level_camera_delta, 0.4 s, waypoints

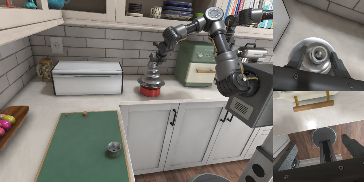R 624 195 1103, 0 100 0, 97 0 25, 110. L 146 311 1070, -21 74 64, 95 0 32, 59. Camera 532, 4 44 90, 100 -8 0

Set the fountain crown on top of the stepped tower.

R500500500 L511484461500499500525
